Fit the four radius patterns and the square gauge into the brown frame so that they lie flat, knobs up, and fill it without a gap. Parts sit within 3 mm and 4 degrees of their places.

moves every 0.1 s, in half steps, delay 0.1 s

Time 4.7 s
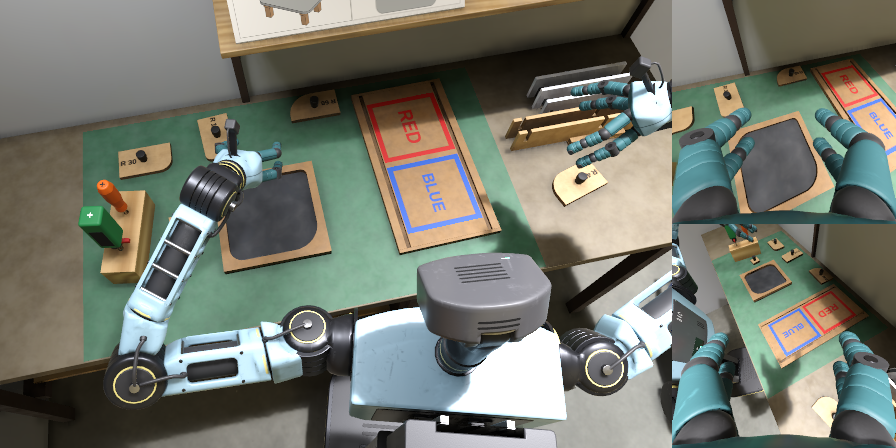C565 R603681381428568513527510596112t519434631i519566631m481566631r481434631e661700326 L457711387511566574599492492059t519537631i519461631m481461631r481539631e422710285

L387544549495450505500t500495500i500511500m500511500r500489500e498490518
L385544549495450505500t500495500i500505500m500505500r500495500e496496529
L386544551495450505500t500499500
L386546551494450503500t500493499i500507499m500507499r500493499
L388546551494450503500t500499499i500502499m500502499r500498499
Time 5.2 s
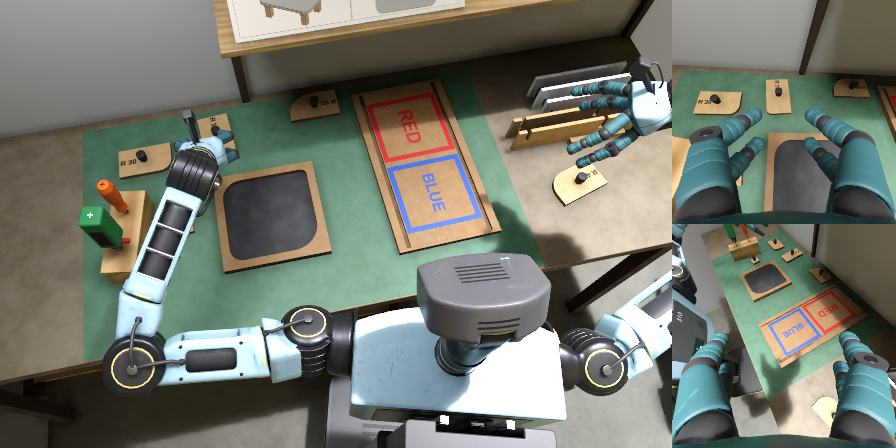C565 R603681381428568513527510596112t519434631i519566631m481566631r481434631e661700326 L431721398484570570596494528042t519528631i519470631m481470631r481530631e421709291

L388546551494450503500t500495499i500508498m500508498r500492498
L388546551494450503500t500502500i500499500m500499500r500501500
L386548551494450501500
L386548551494450501500
L385552549494450501500
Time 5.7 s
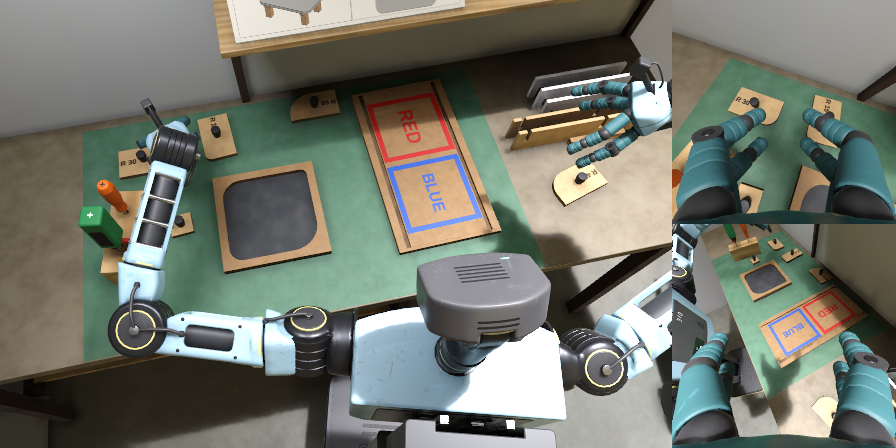C565 R603681381428568513527510596112t519434631i519566631m481566631r481434631e661700326 L406731410461573556580497560039t519528631i519472631m481472631r481528631e420717307

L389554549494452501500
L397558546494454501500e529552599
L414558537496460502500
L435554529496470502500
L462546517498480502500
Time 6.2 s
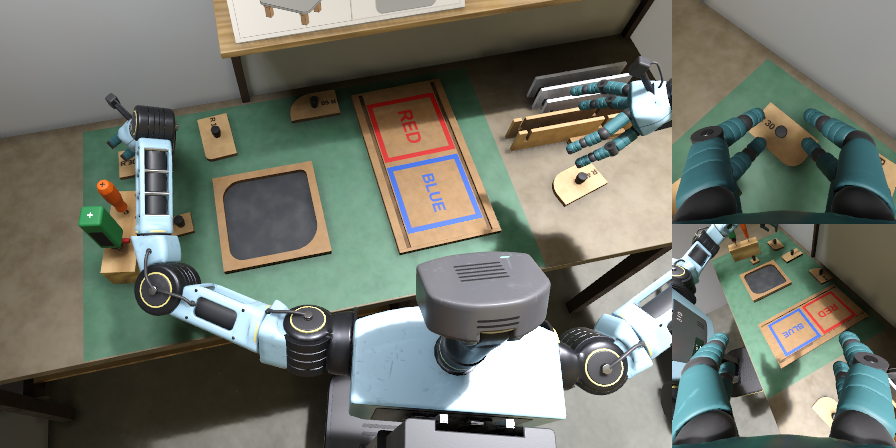C565 R603681382428568513527510596112t519434631i519566631m481566631r481434631e662700326 L384744419447576538558499582040t519528631i519472631m481472631r481528631e425727326

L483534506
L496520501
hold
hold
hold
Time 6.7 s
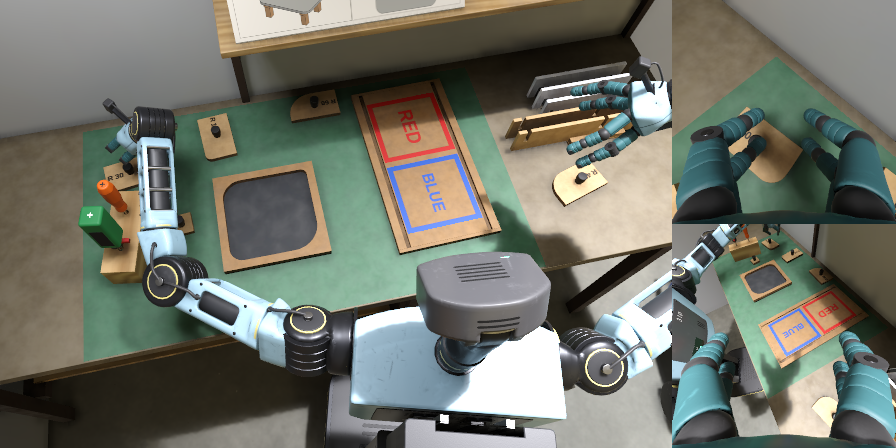C565 R603681381428568513527510596112t519434631i519566631m481566631r481434631e662700326 L382748420445576535554500584040t519528631i519472631m481472631r481528631e426728328

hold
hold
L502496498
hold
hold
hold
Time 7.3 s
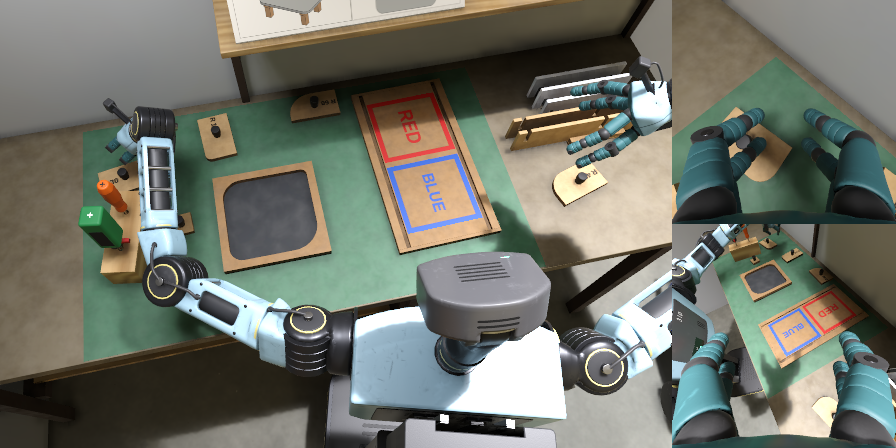C565 R603681381428568513527510596112t519434631i519566631m481566631r481434631e662700326 L382748420445576535554500584040t519528631i519472631m481472631r481528631e426728328

L499496494500494500500
L494494489500488498500
L488492481497476494500
L483490476495468491500
L478488473494462489500
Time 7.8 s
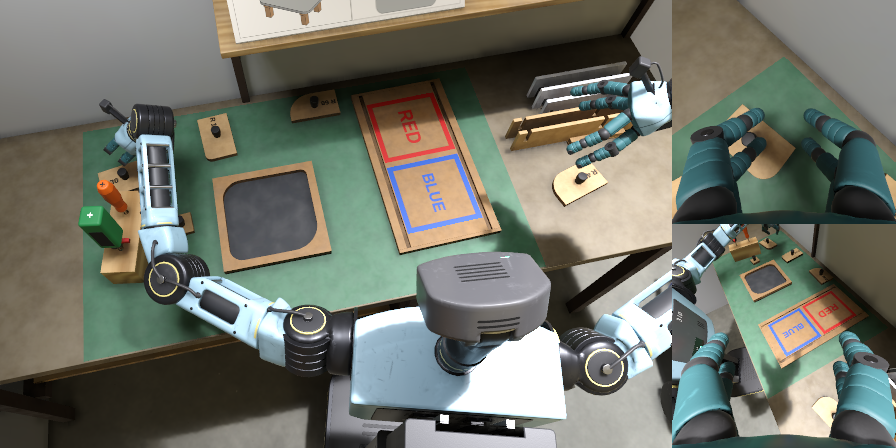C565 R603681381428568513527510596112t519434631i519566631m481566631r481434631e662700326 L380747417444578528544500590040t519528631i519472631m481472631r481528631e428728331

L478488471494460489500
L478490469496458488500
L480490468496458488500
L480492468497458490500e521470536
L480494468497460490500e520464532
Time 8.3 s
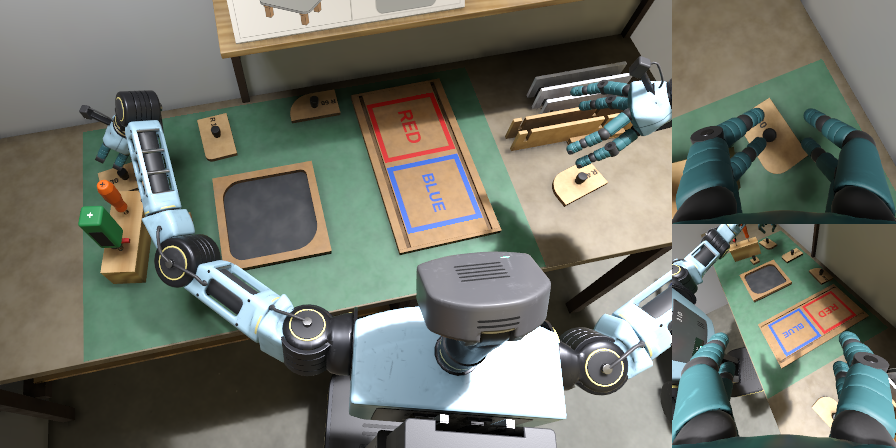C565 R603681381428568513527510596112t519434631i519566631m481566631r481434631e661700326 L375746411446584508515500599040t519528631i519472631m481472631r481528631e432724339

Re498500502 L482498472499464492500e519464526
L485504476499470492500e519470522
Re498502502 L492512483
Re497502506 L497518490500490498500e505496505
L499516494
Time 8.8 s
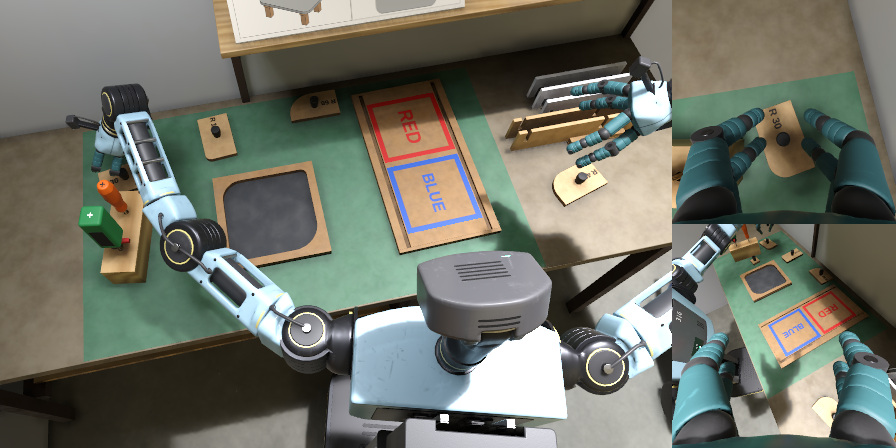C565 R603681381428568513527510596112t519434631i519566631m481566631r481434631e662700326 L372748406450587498495500600040t519528631i519472631m481472631r481528631e435720343

hold
hold
hold
L502516498
L500536498t500496500i500506499m500506499r500494499
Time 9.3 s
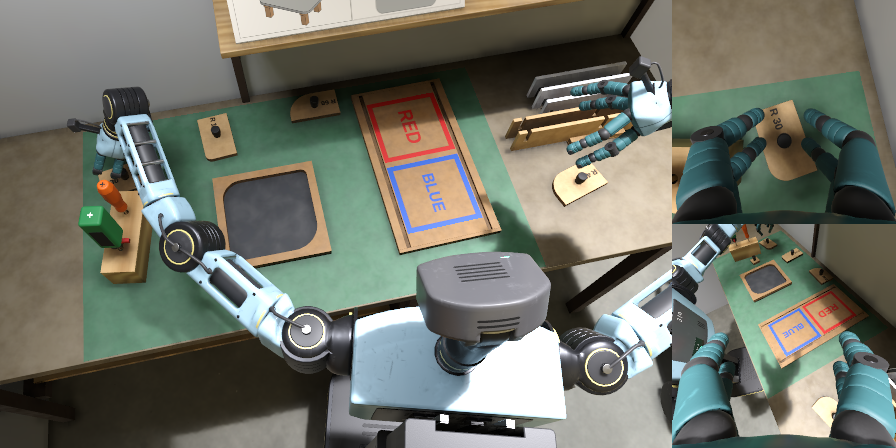C565 R603681381428568513527510596112t519434631i519566631m481566631r481434631e661700326 L372749406450586497494500600040t519528631i519472631m481472631r481528631e434720342

L500548498i500505500m500505500r500495500
L500550498t500496500
L502538498t500496500i500504500m500504500r500496500
L502524498t500496500i500504500m500504500r500496500
Lt500496500i500504500m500504500r500496500
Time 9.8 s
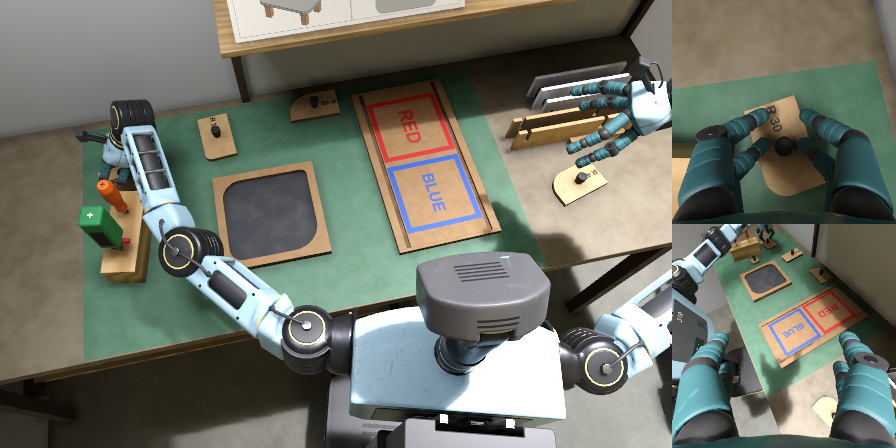C565 R603681381428568513527510596112t519434631i519566631m481566631r481434631e661700326 L371759406450586497494500600028t519522631i519478631m481478631r481522631e433724340

Lt500496500i500504500m500504500r500496500
Lt500496500i500504500m500504500r500496500
Lt500496500i500504500m500504500r500496500
Lt500496500i500504500m500504500r500496500
Lt500496500i500504500m500499500r500501500
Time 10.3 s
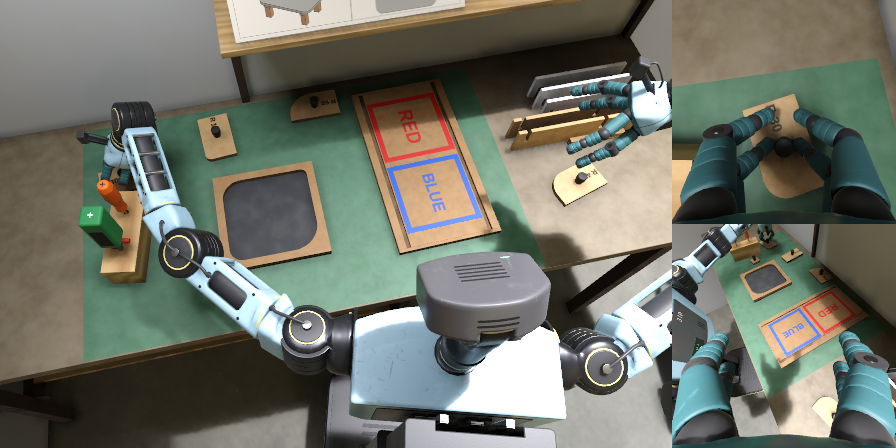C565 R603681381428568513527510596112t519434631i519566631m481566631r481434631e661700326 L371759406450587497494500600016t519516631i519484631m481482631r481518631e433724340

Lt500496500i500504500m500499500
Lt500496500i500504500
Lt500496500i500498500
Lt500496500
Lt500496500
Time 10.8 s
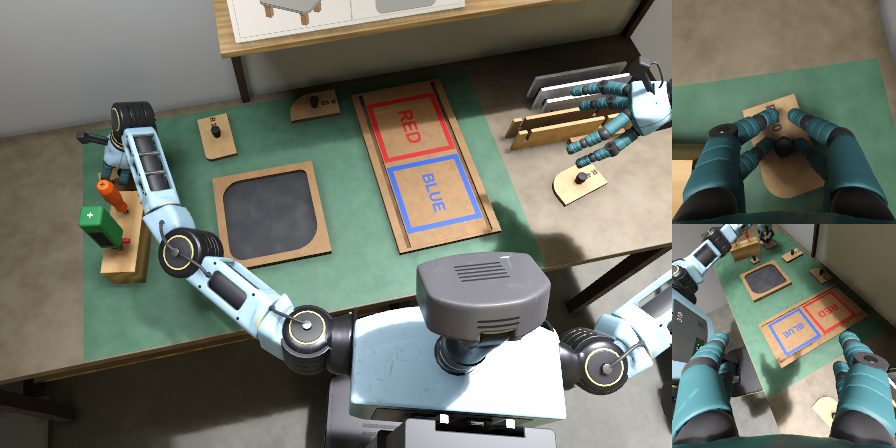C565 R603681381428568513527510596112t519434631i519566631m481566631r481434631e661700326 L371759406450587497494500600008t519510631i519485631m481481631r481519631e433724340

Lt500496500
Lt500496500
Lt500499499i500503499m500503499r500497499
Lt500495497i500511496m500512496r500489496
Lt500498500i500504500m500505500r500496500
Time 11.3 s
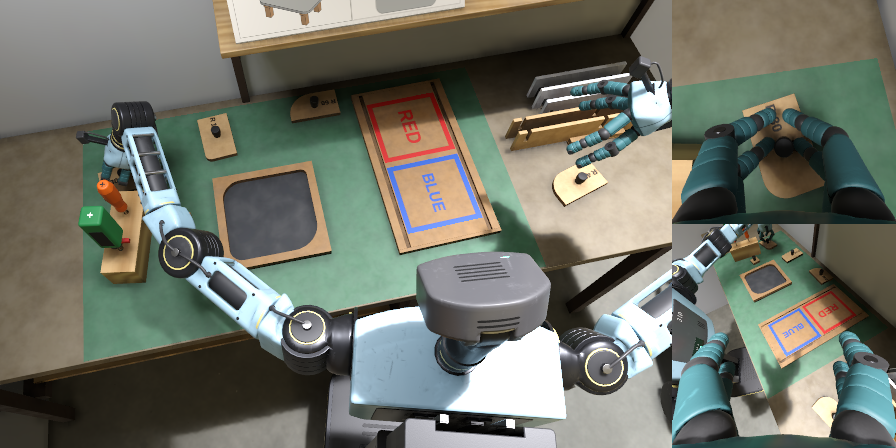C565 R603681381428568513527510596112t519434631i519566631m481566631r481434631e661700326 L371759406450587497494500600003t519505630i519487630m481483631r481517630e433724340

Li500502501m500499500r500502500
Lt500500502i500500502r500502501
Li500502501m500499500
Li500504500
L502492498i500505500
L502480498i500505500
L502460498i500505500
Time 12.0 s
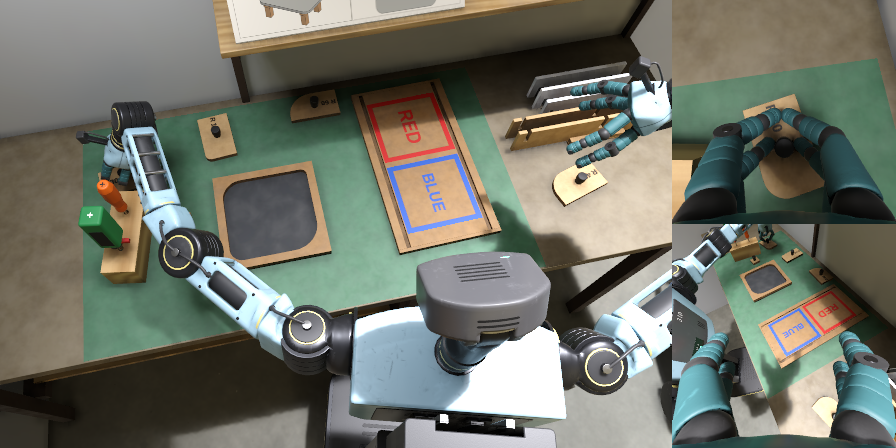C565 R603681381428568513527510596112t519434631i519566631m481566631r481434631e661700326 L371759406450587497494500600000t519505631i519491631m481482631r481519631e433724340

L501442496t500496498i500505497m500506498r500494498
L502434498i500505497
L502438498t500499499i500504499m500505500r500495500
L502456498r500497501
Lm500502501r500498501
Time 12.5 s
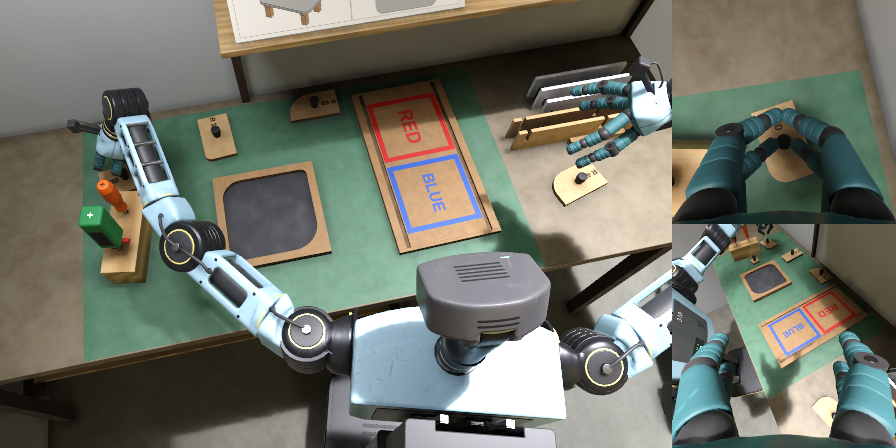C565 R603681381428568513527510596112t519434631i519566631m481566631r481434631e661700326 L371747406450587497494500600000t519505631i519492631m481487630r481514630e435718343

Lt500499500m500503501r500496501
L502498498m500504500r500496500
Lm500504500r500495500
Lt500507499i500494499m500498500r500502500
L502500498t500517499i500482499m500485500r500515500
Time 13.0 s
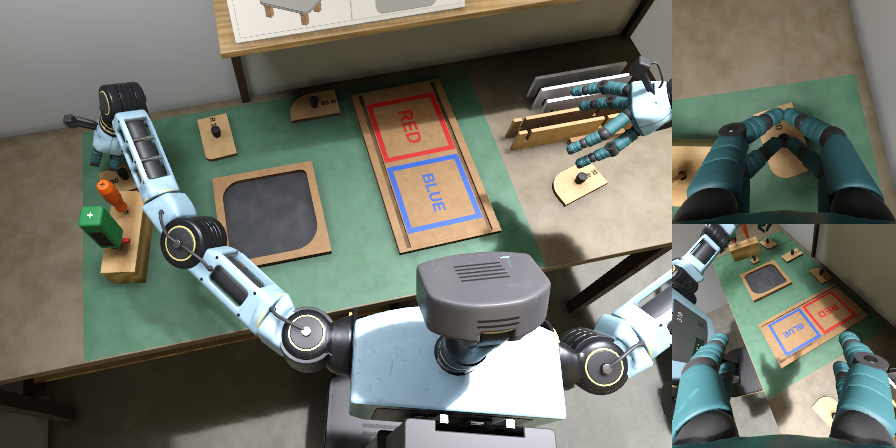C565 R603681381428568513527510596112t519434631i519566631m481566631r481434631e661700326 L371746406450587497494500600000t519506632i519493632m481491631r481509631e436718343

L502502498t500518499i500482499m500483500r500517500
L502506498t500514500r500513500
L502506498
L501508496i500497500
L501510496
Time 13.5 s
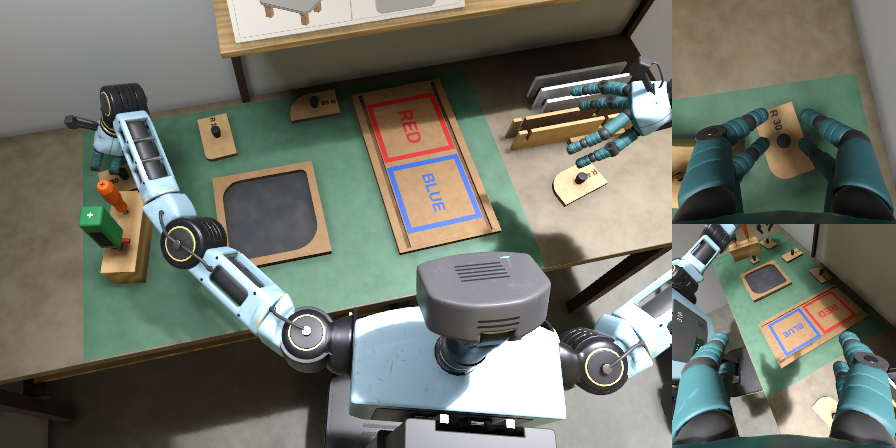C565 R603681381428568513527510596112t519434631i519566631m481566631r481434631e661700326 L371747406450586497494500600034t519526631i519475631m481475631r481525631e435718343

L502512498
L502512498
L502514498
L502514498
L502516498
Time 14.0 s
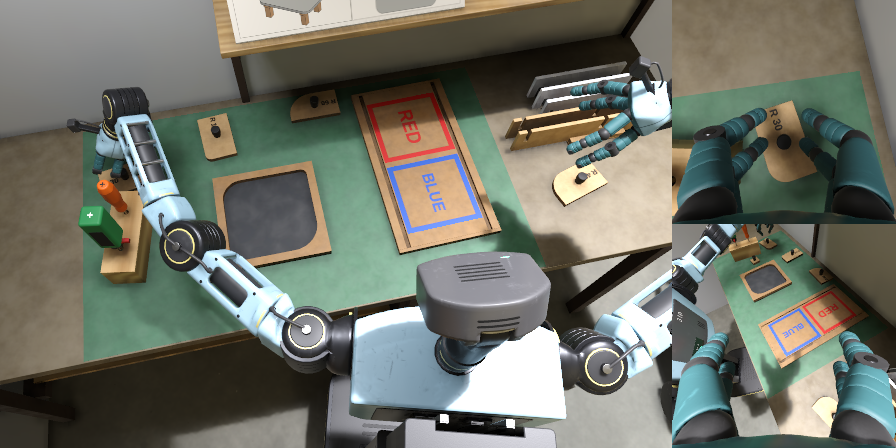C565 R603681381428568513527510596112t519434631i519566631m481566631r481434631e661700326 L371750406450586497495500600035t519526631i519474631m481474631r481526631e435720342

L502518498t500499500i500501500m500501500r500498500
L503522496r500499500
L504526498t500496500i500503500m500504500r500497500
L504528498t500496499i500507499m500506499r500493498
L502526498t500496500i500504500m500504500r500495500
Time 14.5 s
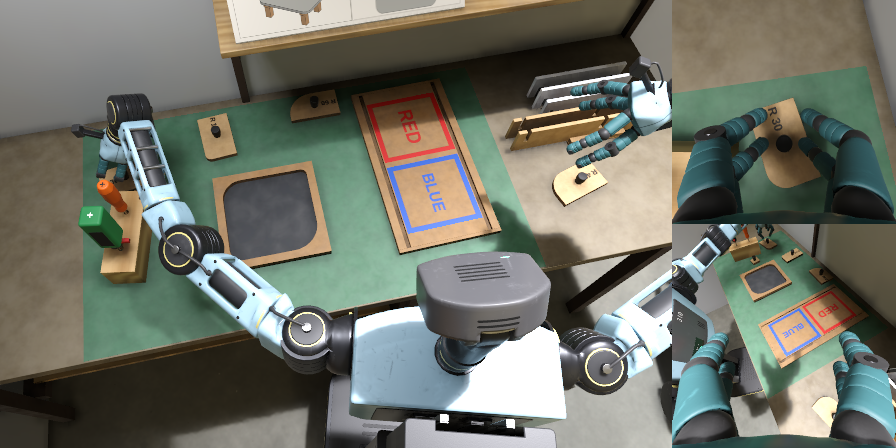C565 R603681381428568513527510596112t519434631i519566631m481566631r481434631e661700326 L371755406450586497494500600032t519524631i519476631m481476631r481524631e433723341

L502520498t500495500i500505500m500504500r500495500
L502514498i500504501m500504501r500497501
L502508498t500495500i500504500m500504500r500496500
Lt500495500i500505500m500505500r500495500
Lt500495500i500505500m500505500r500495500
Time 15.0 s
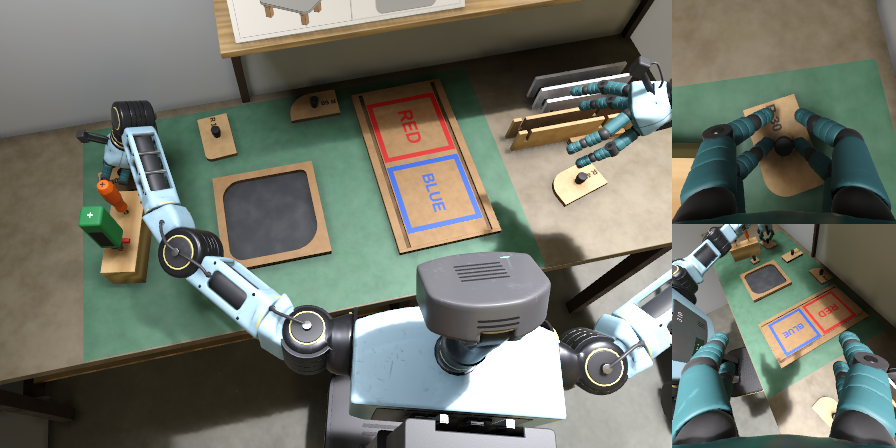C565 R603681381428568513527510596112t519434631i519566631m481566631r481434631e661700326 L371759406450586497494500600018t519517631i519483631m481482631r481518631e433724340

Lt500495500i500505500m500501500r500500499
Lt500495500i500505500m500500499r500500499
Lt500495500i500505500m500500499r500500499
Lt500495500i500505500
Lt500495500i500505500
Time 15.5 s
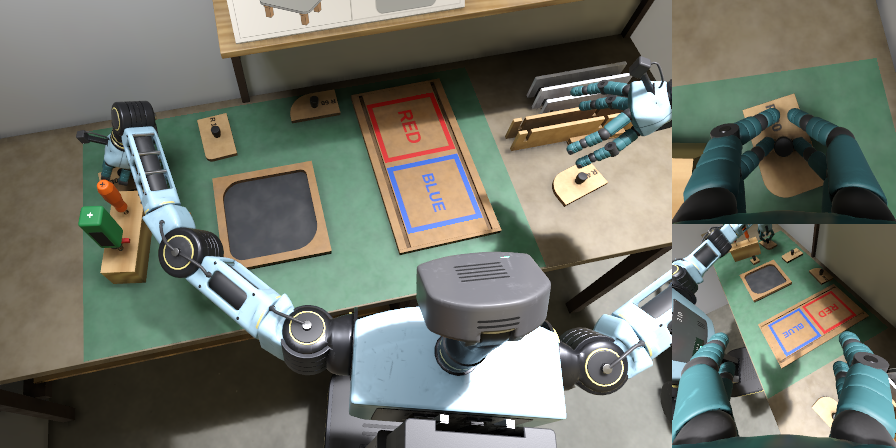C565 R603681381428568513527510596112t519434631i519566631m481566631r481434631e661700326 L371759406450587497494500600004t519510631i519489631m481482631r481518631e433724340

Lt500495500i500505500
Lt500498499i500503499m500503499r500497499
Lt500494496i500511494m500512496r500488496
Lt500499499i500504498m500505499r500495499
Lt500499499i500503498m500504499r500496499
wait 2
L502494498
L502488498
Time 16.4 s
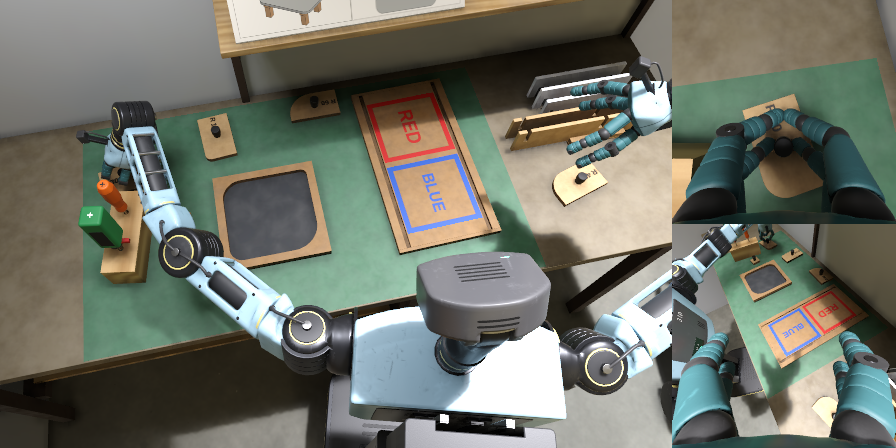C565 R603681381428568513527510596112t519434631i519566631m481566631r481434631e661700326 L371759406450587497494500600000t519506630i519493630m481483631r481517631e433724340

L502480498
L501470496
L501458496
L502448498
L502446498
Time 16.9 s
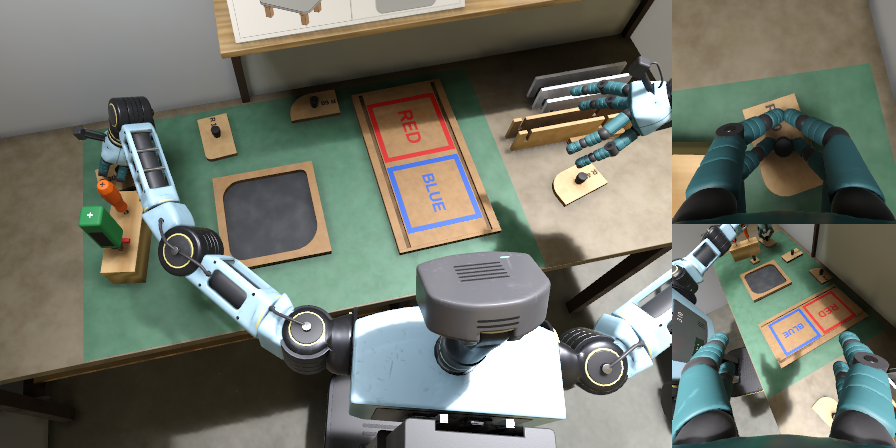C565 R603681381428568513527510596112t519434631i519566631m481566631r481434631e661700326 L371754406450587497495500600000t519506630i519493630m481483631r481517631e434721341

L504450498
L504466498
L502482498
hold
hold
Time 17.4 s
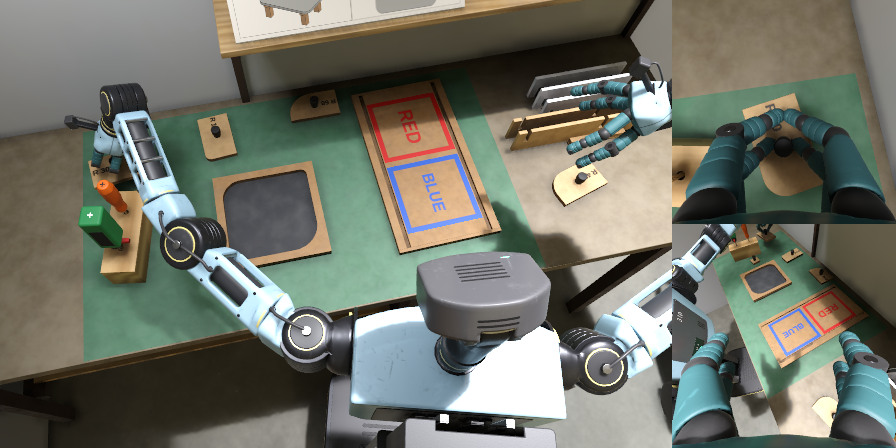C565 R603681381428568513527510596112t519434631i519566631m481566631r481434631e661700326 L371746406450587497494500600000t519506630i519493630m481483631r481517631e435718343

hold
hold
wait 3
L508482499500504500500
L518468502500508500500
L539464507500522500500
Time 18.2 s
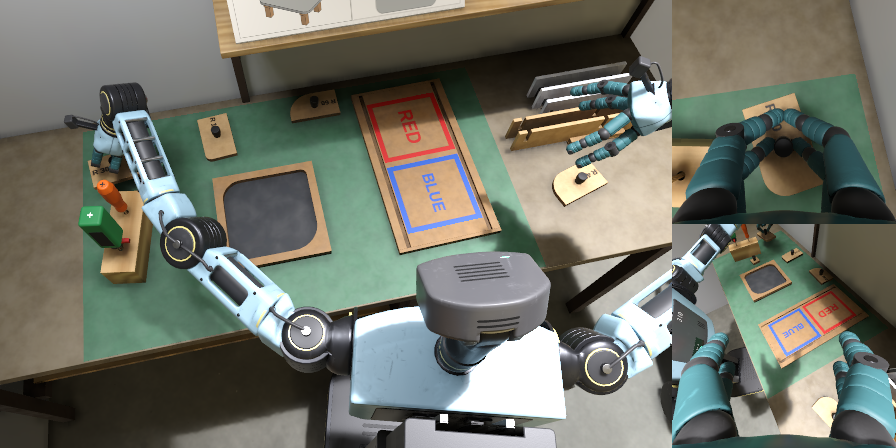C565 R603681381428568513527510596112t519434631i519566631m481566631r481434631e661700326 L372745406450586498496500600000t519506630i519493630m481483631r481517631e435717343

L560468510502534498500
L572478509500542498500
L577484504500544498500
L579488500500546498500
L580492494500546498500
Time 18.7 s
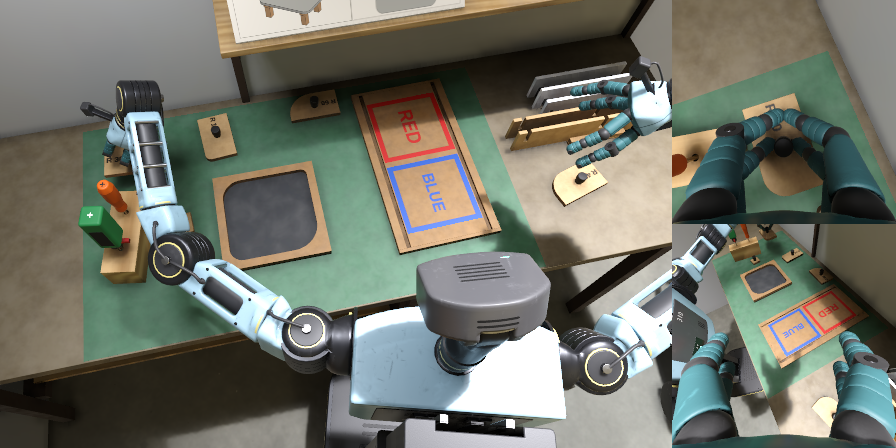C565 R603681381428568513527510596112t519434631i519566631m481566631r481434631e661700326 L385739409451586511522500598000t519506630i519493630m481483631r481517631e428721333

L577492486499548496500
L576494482498548496500
L576494476498548496500
L575496474498546498500
L573496468499546496500
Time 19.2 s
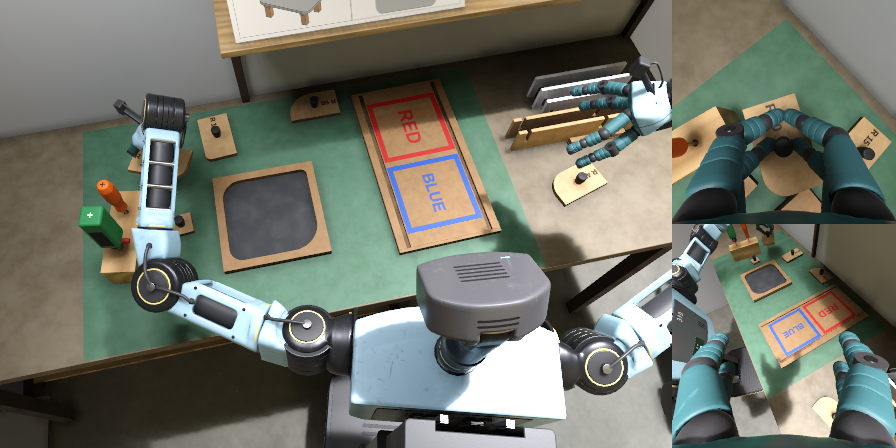C565 R603681381428568513527510596112t519434631i519566631m481566631r481434631e661700327 L402738407458587527554500584000t519506630i519493630m481483631r481517631e423721320

L572498465499546496500
L572496461499548496500
L573498458498548496500
L571498455498546498500
L571500453498546498500
